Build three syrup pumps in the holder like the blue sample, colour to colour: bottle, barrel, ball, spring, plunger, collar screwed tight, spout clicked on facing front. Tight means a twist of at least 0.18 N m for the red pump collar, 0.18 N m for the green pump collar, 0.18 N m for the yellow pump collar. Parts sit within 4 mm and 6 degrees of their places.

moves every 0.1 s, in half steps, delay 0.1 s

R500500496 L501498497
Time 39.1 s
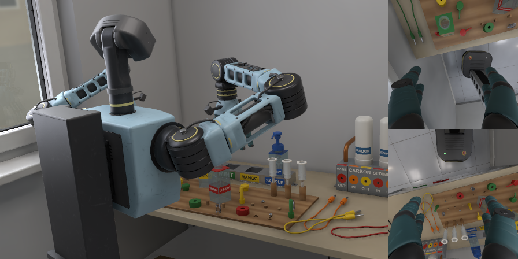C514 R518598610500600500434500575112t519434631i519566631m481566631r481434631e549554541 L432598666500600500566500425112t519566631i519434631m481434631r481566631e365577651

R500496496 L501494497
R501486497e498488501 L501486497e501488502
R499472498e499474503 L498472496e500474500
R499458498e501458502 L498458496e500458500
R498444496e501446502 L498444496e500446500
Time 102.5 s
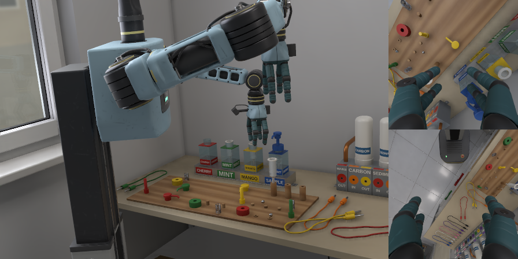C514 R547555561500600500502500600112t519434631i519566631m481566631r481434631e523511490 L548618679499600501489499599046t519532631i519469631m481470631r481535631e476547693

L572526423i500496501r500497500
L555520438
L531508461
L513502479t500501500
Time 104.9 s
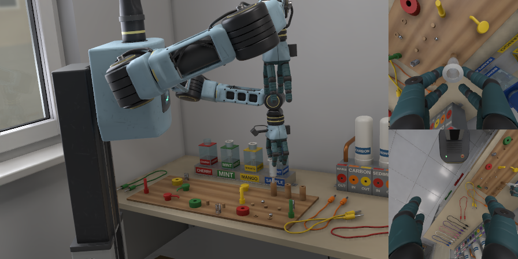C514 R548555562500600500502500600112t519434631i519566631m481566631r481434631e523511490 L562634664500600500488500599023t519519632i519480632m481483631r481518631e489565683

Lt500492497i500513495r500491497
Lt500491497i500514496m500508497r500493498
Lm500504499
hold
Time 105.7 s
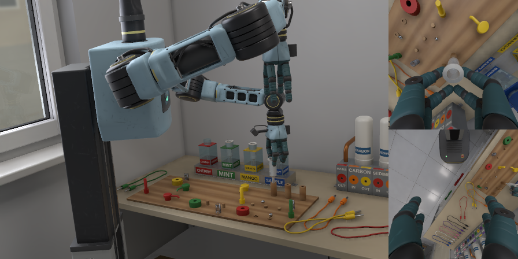C514 R548555562500600500502500600112t519434631i519566631m481566631r481434631e523511490 L562634664500600500488500599021t519519630i519481631m481493627r481508627e488565683

Le487566458
L497498497502500499500e487572449
Le491572441
Le495570435
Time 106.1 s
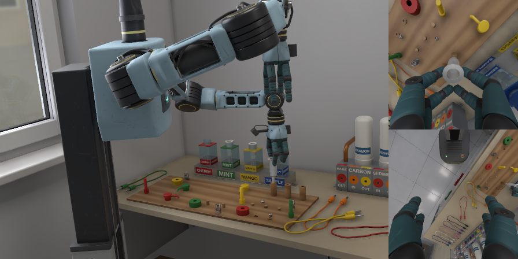C514 R548555562500600500502500600112t519434631i519566631m481566631r481434631e523511490 L563634664501600499489501599021t519519630i519481631m481493627r481508627e486574677

L496500500e497552447
hold
hold
hold
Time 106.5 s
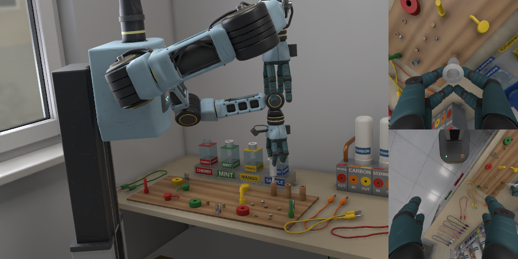C514 R548555562500600500502500600112t519434631i519566631m481566631r481434631e523511490 L562634664501600500489500599021t519519630i519481631m481493627r481508627e485583669

hold
L498462496
L498424496
L497384499e517468525
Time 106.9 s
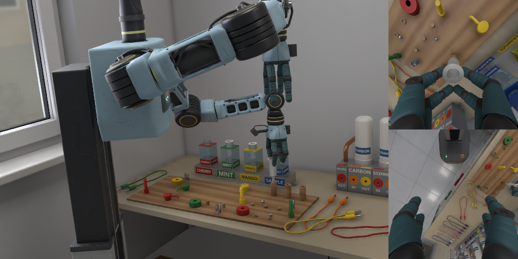C514 R548555562500600500502500600112t519434631i519566631m481566631r481434631e523511490 L562633664501600500489500599021t519519630i519481631m481493627r481508627e485584669

L490368506500502500500e515446548
L468374533500504500500e490422576
L441396561498506501500e454398597
L418418588498506501500e421374607
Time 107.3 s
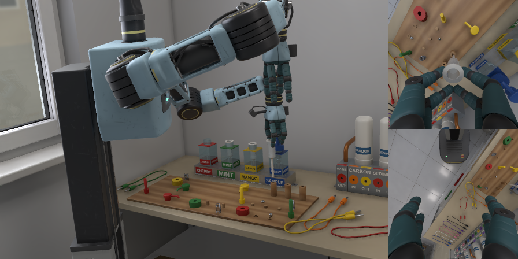C514 R548556562500600500502500600112t519434631i519566631m481566631r481434631e523511490 L561614666501600500489500599021t519519630i519481631m481493627r481508627e486577676

L405434600499508503500e403366594
L401444602499510503500e401400563
L405448600499512503500e409460525
L405454604501510502500e416506500
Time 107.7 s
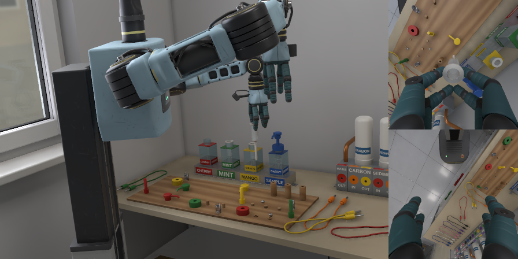C514 R547555562500600500502500600112t519434631i519566631m481566631r481434631e523511490 L547603681501600500493500600021t519519630i519481631m481493627r481508627e471558691

L403460612501508502500e420510494
L399466618503508501500e422498495
L398468620501508502500e430484499
L401470621503508501500e441482499
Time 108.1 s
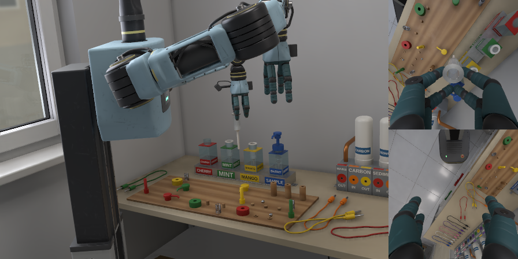C514 R548555562500600500502500600112t519434631i519566631m481566631r481434631e523511490 L533597698501600499499501600021t519519630i519481631m481493627r481508627e458559691

L405474622503508501500e454486498
L409478625503508501500
L414484627503508501500
L421490633503510501500
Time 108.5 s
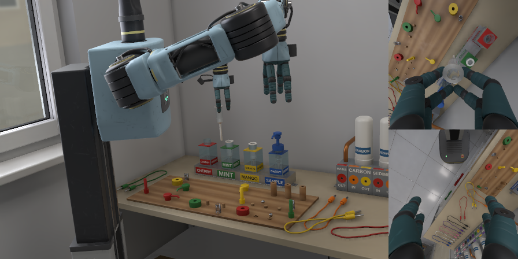C514 R548555562500600500502500600112t519434631i519566631m481566631r481434631e523511490 L518592718502600499503501600021t519519630i519481631m481493627r481508627e449557690

L430500633503510503500
L454516623
L475528606503506501500
L490524569503504501500
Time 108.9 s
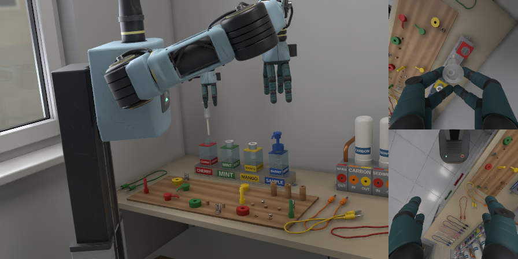C514 R548555562500600500502500600112t519434631i519566631m481566631r481434631e523511490 L508592739501600499508501600021t519519630i519481631m481493627r481508627e450554691

L496514536
hold
hold
L496498500
